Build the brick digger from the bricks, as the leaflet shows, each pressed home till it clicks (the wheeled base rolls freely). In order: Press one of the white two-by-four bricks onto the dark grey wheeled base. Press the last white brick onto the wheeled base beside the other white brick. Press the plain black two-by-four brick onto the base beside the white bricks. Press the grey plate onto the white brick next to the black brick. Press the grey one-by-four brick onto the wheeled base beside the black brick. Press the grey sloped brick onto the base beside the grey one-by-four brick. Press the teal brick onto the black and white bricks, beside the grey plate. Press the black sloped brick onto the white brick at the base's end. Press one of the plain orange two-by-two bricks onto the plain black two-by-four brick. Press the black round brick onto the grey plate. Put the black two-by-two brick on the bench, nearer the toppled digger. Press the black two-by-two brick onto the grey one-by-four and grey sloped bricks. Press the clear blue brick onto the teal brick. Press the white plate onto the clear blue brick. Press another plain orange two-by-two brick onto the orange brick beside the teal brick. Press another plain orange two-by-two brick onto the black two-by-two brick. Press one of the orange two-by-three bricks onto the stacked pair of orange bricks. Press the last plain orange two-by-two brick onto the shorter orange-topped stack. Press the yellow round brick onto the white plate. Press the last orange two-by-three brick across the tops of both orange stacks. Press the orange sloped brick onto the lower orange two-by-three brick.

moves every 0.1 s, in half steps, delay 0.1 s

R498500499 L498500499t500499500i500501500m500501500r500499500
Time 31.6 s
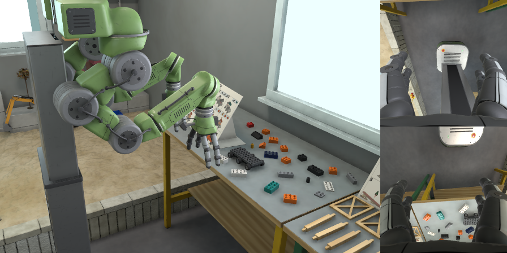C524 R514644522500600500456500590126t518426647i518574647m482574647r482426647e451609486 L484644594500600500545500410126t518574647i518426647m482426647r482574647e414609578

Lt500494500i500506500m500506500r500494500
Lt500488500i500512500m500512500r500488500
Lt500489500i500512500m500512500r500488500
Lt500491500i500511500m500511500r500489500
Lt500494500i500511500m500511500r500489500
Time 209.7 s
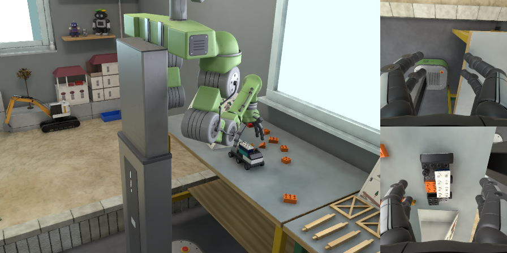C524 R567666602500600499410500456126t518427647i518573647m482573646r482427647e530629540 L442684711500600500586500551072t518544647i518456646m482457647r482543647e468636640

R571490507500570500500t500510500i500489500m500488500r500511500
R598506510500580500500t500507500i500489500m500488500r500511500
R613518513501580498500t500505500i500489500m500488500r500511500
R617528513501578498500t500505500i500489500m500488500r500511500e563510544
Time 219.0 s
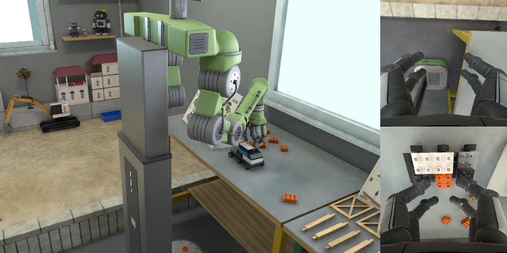C524 R576672611500600500452500588049t518467646i518532647m482523645r482477645e537634549 L443684711500600500586500551072t518544647i518456646m482457647r482543647e468635640

R549498532500452500500r500492501
R577514551500440500500
R593526564500438500500m500502500r500498500
R600532568501440498500
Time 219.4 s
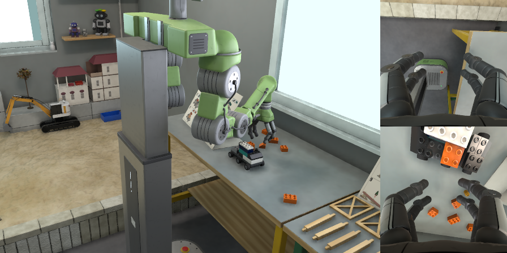C524 R588673619499600499424500565053t518465646i518535647m482534646r482466646e543630557 L442684711500600500586500551072t518544647i518456646m482457647r482543647e468636640

R600536568504440497500r500499500
R599538565504442497500
R592538561504442497500
R584538555504442497500
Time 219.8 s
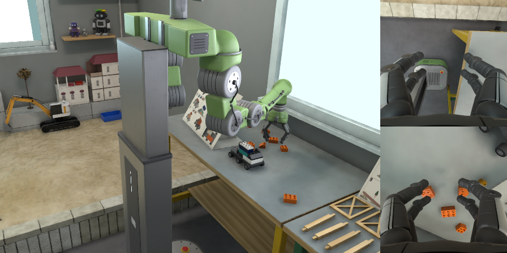C524 R609681634499600498404499528053t518465646i518535647m482534646r482466646e559625573 L443684711500600500586500551072t518544647i518456646m482457647r482543647e468636640

R558534539505452498500
R535526523505466498500
R514516507505482496500
R504504500
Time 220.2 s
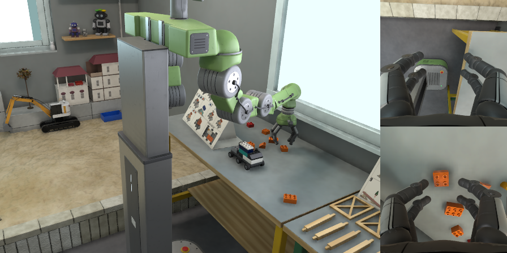C524 R620687641499600499400499498053t518465646i518535647m482534646r482466646e570617583 L443684712500600500586500551072t518544647i518456646m482457647r482543647e468636640

hold
hold
hold
hold
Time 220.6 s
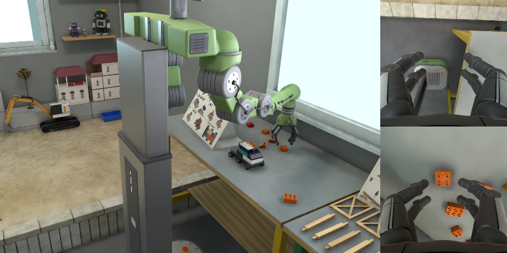C524 R620688641500600500400500496053t518465646i518535647m482534646r482466646e569618583 L442684711500600500586500551072t518544647i518456646m482457647r482543647e468635640

R499510497t500505500i500494499m500495500r500505500
R501522498t500511500i500489499m500489500r500511500
R499526497t500512500i500488500m500488500r500512500
R499522497t500512500i500489500m500489500r500511500
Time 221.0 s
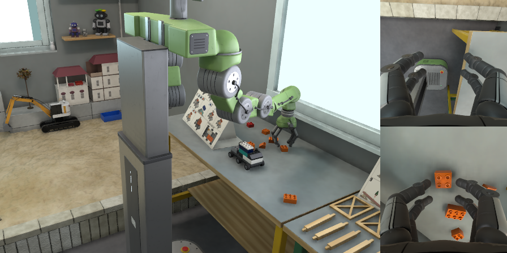C524 R620691641500600500400500496039t518473646i518528646m482528646r482472646e570619583 L442684711500600500586500551072t518544647i518456646m482457647r482543647e468635640

R499514497t500512500i500489500m500489500r500511500
R499506497t500505500i500499500m500489500r500511500
Rt500508497i500485495m500489496r500511496
Rt500518491i500471487m500479489r500521489
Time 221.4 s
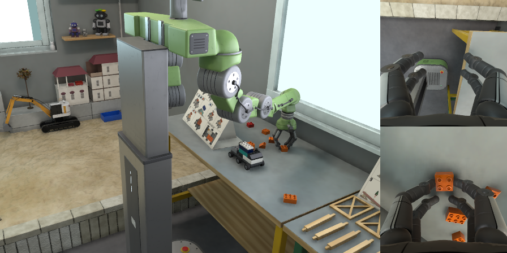C524 R620693641501600500400501497028t518480647i518524647m482515646r482485646e570619583 L442684711500600500586500551072t518544647i518456646m482457647r482543647e468635640

Rt500526487i500460479m500472482r500529482
R499502497i500462480m500478487r500522487
Rt500528487i500460480m500479489r500521489
Ri500460479
hold
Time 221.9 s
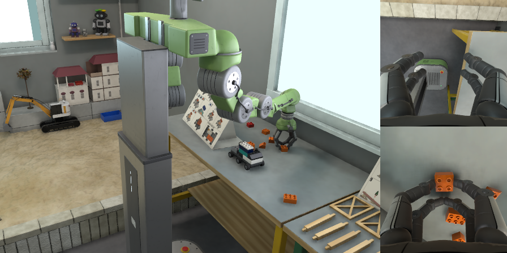C524 R620693641501600500400501497025t518481646i518522646m482505641r482495641e570619583 L442684711500600500586500551072t518544647i518456646m482457647r482543647e468635640

R497498496
R488484494499496502500
R473466491500490500500
R450448483500482500500
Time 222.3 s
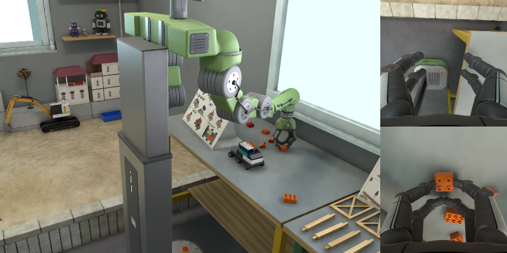C524 R619692641500600500400500495025t518481646i518522646m482505641r482495641e569620583 L443684712500600500586500551072t518544647i518456646m482457647r482543647e468636640

R424442472500478500500
R407438467500478500500
R396440466499480502500
R391444466498480504500
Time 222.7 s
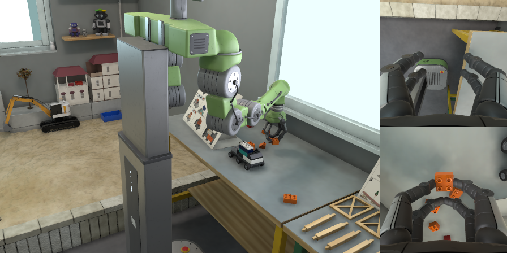C524 R603680636501600501402502480025t518481646i518522646m482505641r482495641e558624575 L442684711500600500586500551072t518544647i518456646m482457647r482543647e468635640

R392448464496480503500
R391452464497480501500
R389460463497478501500
R394480465498476504500
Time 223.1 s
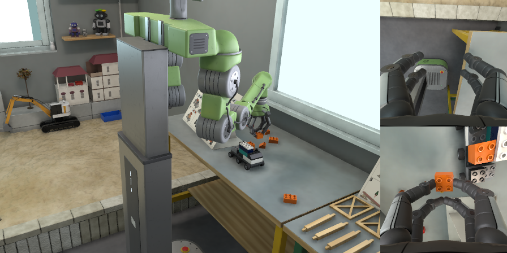C524 R581670629502600501406502466025t518481646i518522646m482505641r482495641e545625564 L443684711500600500586500551072t518544647i518456646m482457647r482543647e468635640

R406500469498476504500e459514461
R441522479498484504500e474526475 Le499502502
R474534489497492501500
R493526496
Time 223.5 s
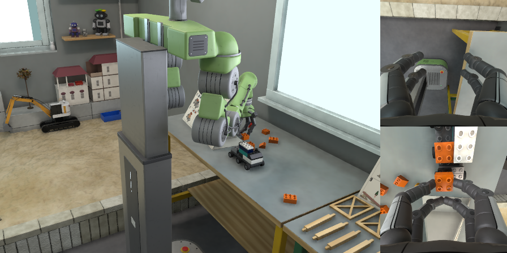C524 R565671624501600501411501454025t518481646i518522646m482505641r482495641e536628555 L442684711500600500586500551072t518544647i518456646m482457647r482543647e468636640

R498510499499498502500
hold
hold
hold
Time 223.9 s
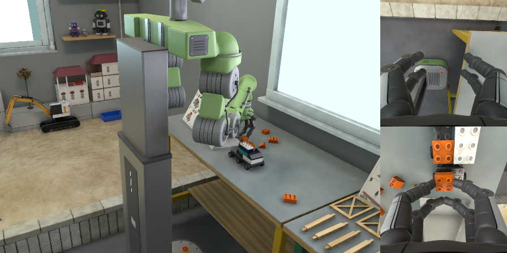C524 R564673624500600500412500453025t518481646i518522646m482505641r482495641e535629555 L443684711500600500586500551072t518544647i518456646m482457647r482543647e468636640

hold
hold
R500500496
hold
hold
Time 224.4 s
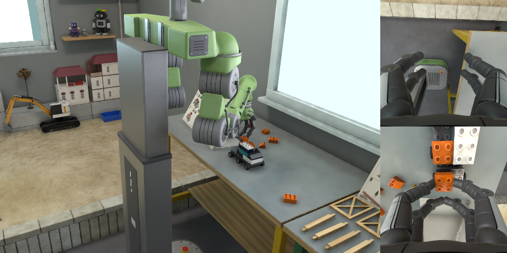C524 R564673624500600500412500453025t518481646i518522646m482505641r482495641e535629555 L443684711500600500586500551072t518544647i518456646m482457647r482543647e468636640

hold
R500500500500502500500
R502504501
hold
R499504497501500498500
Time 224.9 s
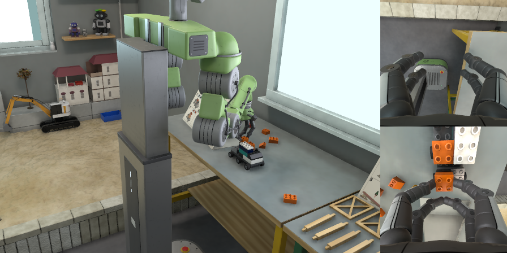C524 R565674624500600500411500454025t518481646i518522646m482505641r482495641e535630555 L442684711500600500586500551072t518544647i518456646m482457647r482543647e468636640

R499504497
R499508497
R499510497
R498516495
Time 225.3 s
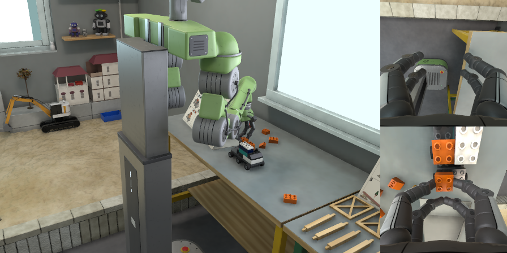C524 R565675624501600500411500454025t518481646i518522646m482505641r482495641e535631555 L442684711500600500586500551072t518544647i518456646m482457647r482543647e468636640

R497520494
R497522494
R497520494
hold
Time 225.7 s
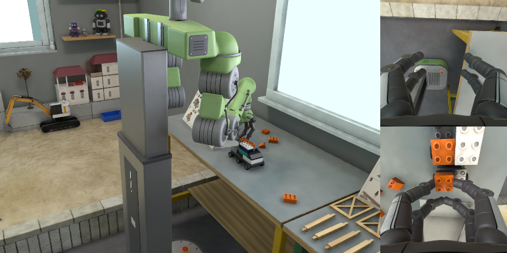C524 R564676624502600500411502454024t518481646i518522646m482505641r482495641e535632555 L442684711500600500586500551072t518544647i518456646m482457647r482543647e468636640

hold
hold
R498508495t500515494i500478492m500489494r500511494
R499500497t500499500i500499500m500499500r500501500
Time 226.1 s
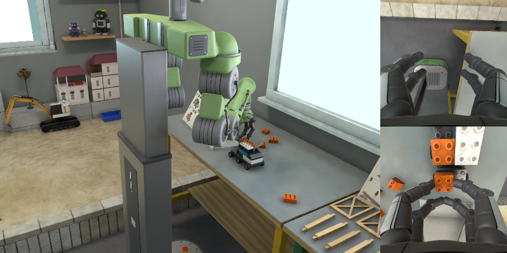C524 R564676624502600500411502454024t518481646i518522645m482505641r482495641e535632555 L442684711500600500586500551072t518544647i518456646m482457647r482543647e468636640

R501500498i500501500m500501500r500499500
Rt500499500i500501500m500501500r500499500
R500498496t500499500i500501500m500501500r500499500
R499494497t500498500i500501500m500502500r500498500
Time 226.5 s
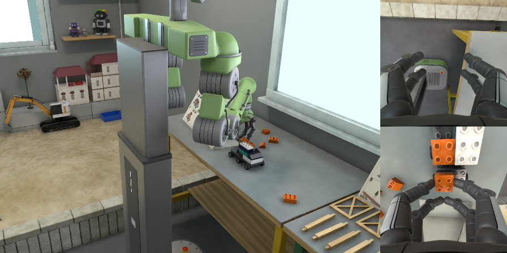C524 R565676624501600500411500454029t518479646i518524646m482507642r482493642e535631555 L443684711500600500586500551072t518544647i518456646m482457647r482543647e468636640

R499482497t500491500i500508500m500515502r500485502
R501468498t500485500i500514500m500523503r500477503
R507460504502508501500t500482500i500518500m500528503r500472503
R519464515504518502500t500486500i500515500m500523502r500477502
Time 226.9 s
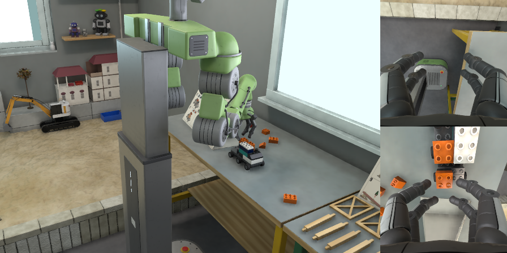C524 R565672624501600500411501454050t518467647i518533646m482523645r482477645e535629555 L443684711500600500586500551072t518544647i518456646m482457647r482543647e468636640

R547478536507528504500t500493500i500508500m500515501r500485501
R573494556509534505500i500502500m500508501r500492501
R588508570508536502500
R593516573509534500500
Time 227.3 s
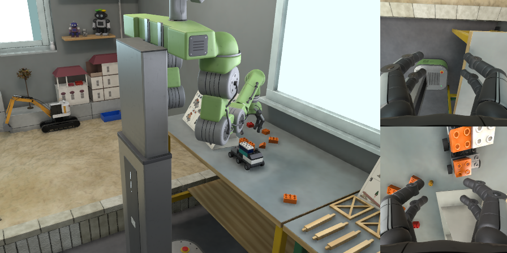C524 R576668633498600504404500473070t518457647i518544646m482542646r482458646e541627563 L442684711500600500586500551072t518544647i518456646m482457647r482543647e468636640

R595522574509534500500m500501500r500499500
R593526573512532499500
R592532575513532497500
R589536571513532497500
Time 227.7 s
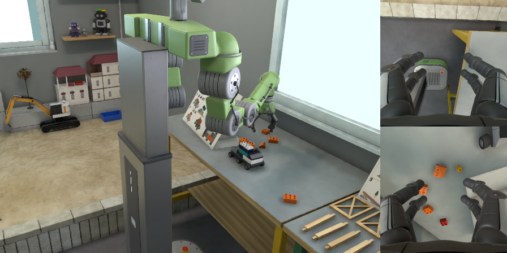C524 R595674649499600509400499497070t518457647i518543646m482543647r482457647e554626578 L443684712500600500586500551072t518544647i518456646m482457647r482543647e468636640

R583542566513534497500
R572546557511534497500
R546544537509526496500
R523536516509514496500
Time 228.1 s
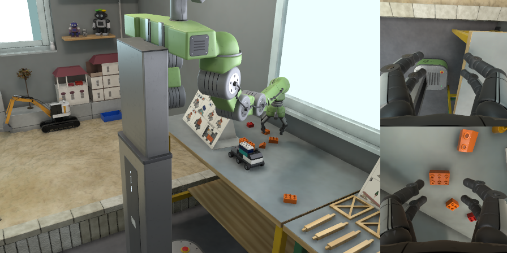C524 R611683663502599514402499520070t518457647i518543646m482543647r482457647e565619589 L443684711500600500586500551072t518544647i518456646m482457647r482543647e468636640

R507524504506506497500
hold
hold
R499500497
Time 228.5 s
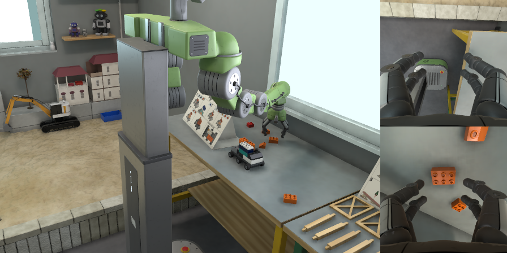C524 R613687664504599516403500524070t518457647i518543646m482543647r482457647e567619591 L442684711500600500586500551072t518544647i518456646m482457647r482543647e468636640

R499502497t500503500i500497500m500497500r500503500
R499510497t500508500i500491500m500492500r500508500
R499520497t500512500i500488500m500488500r500512500
R499522497t500512500i500488500m500488500r500512500
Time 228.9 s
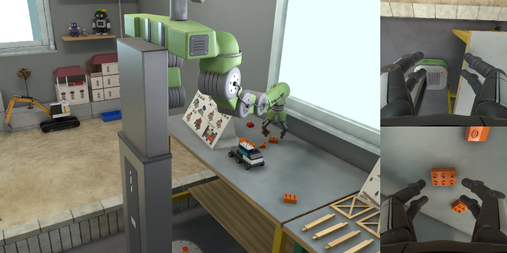C524 R613689664504599517403500524060t518462647i518539646m482539647r482461647e566620590 L443684711500600500586500551072t518544647i518456646m482457647r482543647e468636640

R499520497t500512500i500488500m500488500r500512500
R497514496t500512500i500488500m500488500r500512500
R497508496t500501500i500499500e504492505
Rt500510497i500484496m500488496r500512496
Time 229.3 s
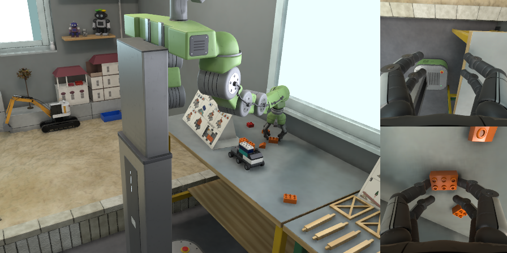C524 R613692664504598517403500524043t518472648i518531647m482524647r482476647e567620591 L442684711500600500586500551072t518544647i518456646m482457647r482543647e468636640

Rt501521492i500470489m500477490r500523490
R499504497t501529487i500460482m500469483r500531483
Rt500528488i500461483m500477488r500523488
Rt500531488i500458481m500484492r500516492
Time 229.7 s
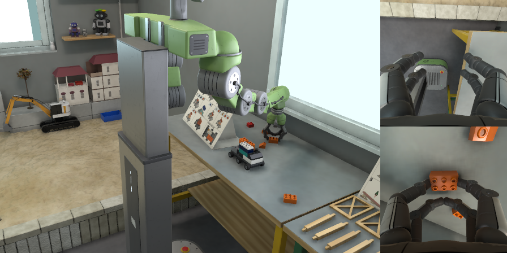C524 R613693665504598517403500524041t519473646i518530646m482505639r482495639e567618591 L443684711500600500586500551072t518544647i518456646m482457647r482543647e468635640

Rm500485493
hold
R496498495
R492482489500508500500
R486464479500518500500
R470448458500528500500
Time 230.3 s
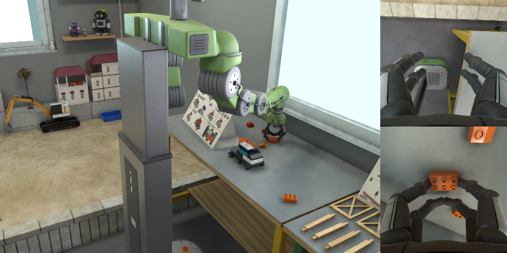C524 R613692664504599516403500526040t519473646i518530646m482505640r482495640e566620590 L443684712500600500586500551072t518544647i518456646m482457647r482543647e468635640

R449442433500536500500
R436444415500540500500
R429448407499540502500
R428454404499538502500
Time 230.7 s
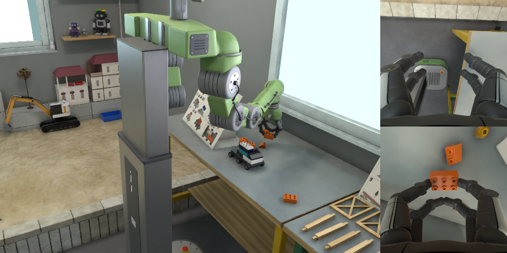C524 R604681652509598516412500548040t519473646i518530646m482505640r482495640e556632578 L442684711500600500586500551072t518544647i518456646m482457647r482543647e468635640

R429458402497536501500
R427460401496536503500
R428462404496536503500
R431468408496538503500
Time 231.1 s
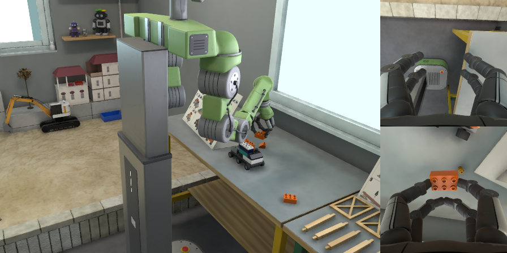C524 R589672632513598514428500569040t519473646i518530646m482505640r482495640e544639562 L442684711500600500586500551072t518544647i518456646m482457647r482543647e468635640

R438476416496538503500
R452490437498534504500e464490448 Le500502500
R469504459499526502500e476488463 Le500504500
R486508479497514501500
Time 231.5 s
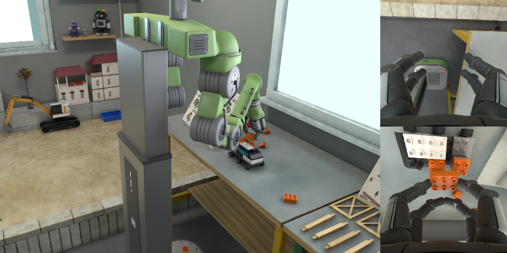C524 R577666615515598510448499585040t519473646i518530646m482505640r482495640e535639548 L442684711500600500586500551072t518544647i518456646m482457647r482543647e468636640

R496504491497506501500i501458481m500484491
Ri501458481
Ri501458481
Ri501458481
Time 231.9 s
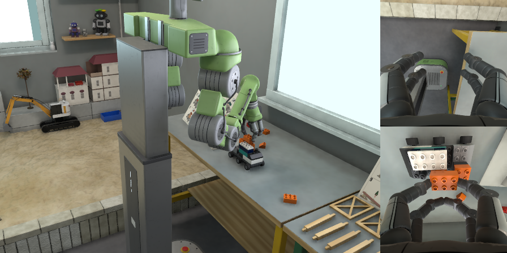C524 R575667613516598508454500589040t519473646i518530646m482505640r482495640e533638546 L442684712500600500586500551072t518544647i518456646m482457647r482543647e468636640

R500502496500498500500i501458481
R500504496i501458481
R502506496i502458481
R501504498i502458481
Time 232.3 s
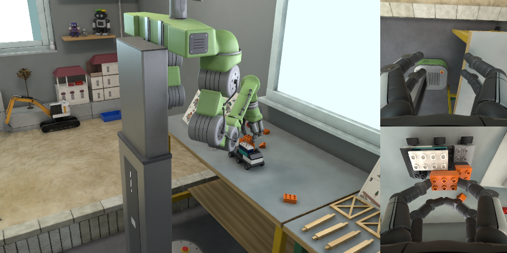C524 R575668613515598508453500588040t519473646i518530646m482505640r482495640e533639546 L442684711500600500586500551072t518544647i518456646m482457647r482543647e468636640

R499504497i502458481
R497506496i502458481
R497512496i502458481
R497516496i502458481
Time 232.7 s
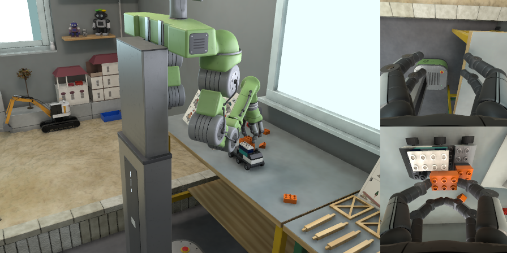C524 R575669613515598508453500588040t519473646i518530646m482505640r482495640e533639546 L442684711500600500586500551072t518544647i518456646m482457647r482543647e468636640

R498520495i502458481
R498522495t500530488i502458481
R498518495500500500500i502458481
R498518495
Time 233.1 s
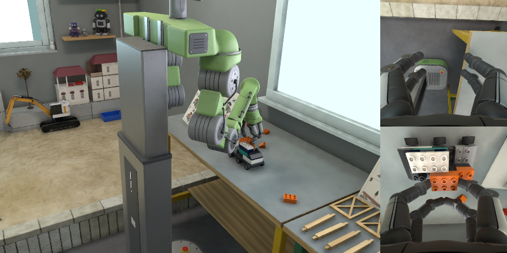C524 R575670613516598509453500588040t518473646i518530646m482505640r482495640e533640545 L442684711500600500586500551072t518544647i518456646m482457647r482543647e468636640

hold
hold
R500508496t500516495i500477494m500492496r500508496 L496482512
R499502497t500499500i500499500m500499500r500501500 L491462527
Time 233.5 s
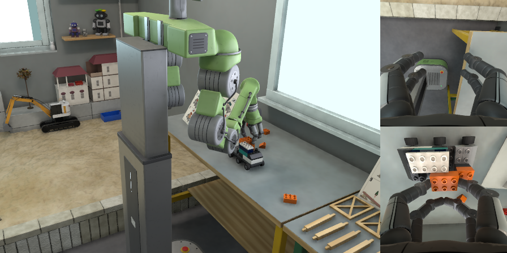C524 R575670613516598509453500588040t518474646i518530646m482505640r482495640e533641545 L442684711500600500586500551072t518544647i518456646m482457647r482543647e468636640

R499500497i500501500m500501500r500499500 L485436546
Rt500499500i500501500m500501500r500499500 L480420560
R499500497t500499500i500501500m500502500r500498500 L475406570
R501494498500500500500t500498500i500501500m500502500r500498500 L472402571
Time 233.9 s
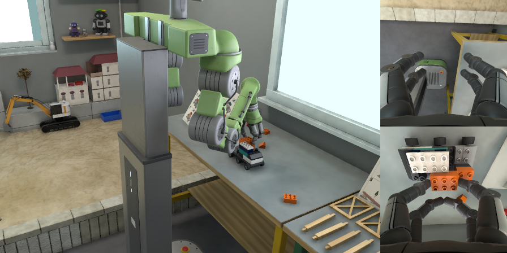C524 R575670613515598508453500588045t518471646i518533646m482507641r482493641e533640545 L439672720500600500586500551072t518544647i518456646m482457647r482543647e465628650

R501476498497500505500t500491500i500508500m500516503r500484503 L474402568
R501456498494500512500t500490500i500509500m500523505r500477505 L478412561
R503450499490500520500t500494500i500506500m500523505r500477505 L482432547
R503454499488500523500t500499500i500501500m500515503r500485503 L488454532
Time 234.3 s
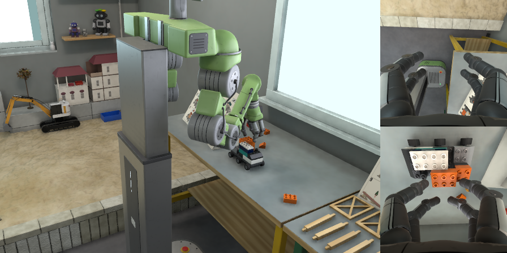C524 R575666613511599506453500588058t518464646i518538646m482519643r482481643e534636547 L434653735500600499586500551072t518544647i518456646m482457647r482543647e459612666

R501472498491500518500t500502500i500497500m500508501r500492501 L494476512
Ri500496500
R500498496m500502500r500498500 L499496497
Rr500498500
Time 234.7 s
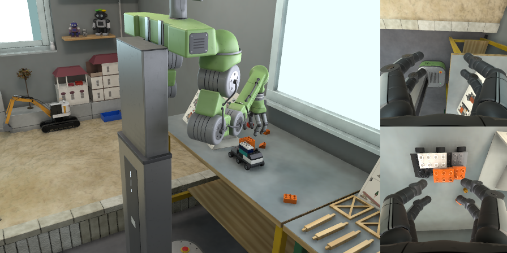C524 R575660613499600500453500588059t518463646i518538646m482534646r482466646e538625551 L433647740500600499586500551072t518544647i518456646m482457647r482543647e457607670

hold
B501500500
B507502500
B519506501
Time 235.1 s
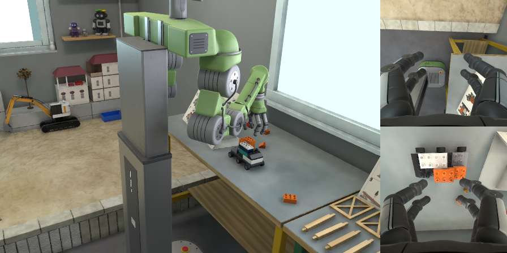C524 R575660613500600500453500588057t518464646i518537646m482535646r482464646e538625551 L433647740500600500586500551072t518544647i518456646m482457647r482543647e457607670

B533511502
Rm500501500 B544514502
B550516502
L507502504 B552516502
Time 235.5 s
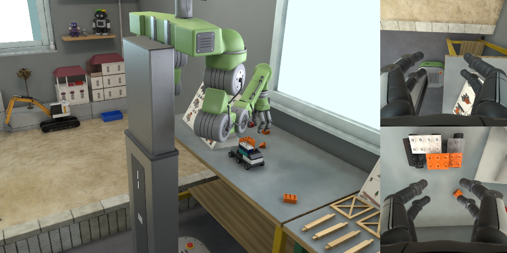C524 R583659622500600500452500588057t518464646i518537646m482535646r482464646e546625561 L439647748501600500586499551072t518544647i518456646m482457647r482543647e465607679

B547514503
B539512502
B527508501
B513504500
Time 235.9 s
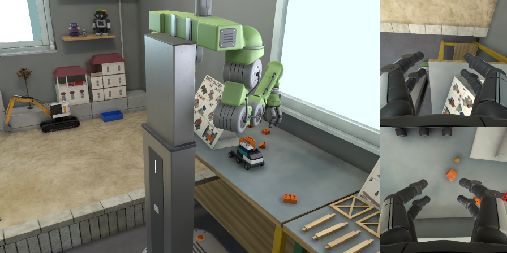C524 R598660639499600500452500588057t518464646i518537646m482536646r482464646e560625576 L454648764500600500586501552072t518544647i518456646m482457647r482543647e479607694

hold
hold
hold
hold
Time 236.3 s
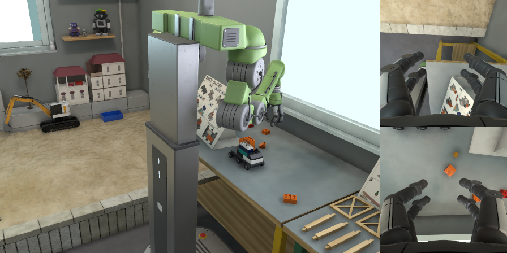C524 R599660640500600500452500588057t518464646i518537646m482536646r482464646e562625578 L455647765500600500586500552072t518544647i518456646m482457647r482543647e481607696

hold
hold
hold
hold
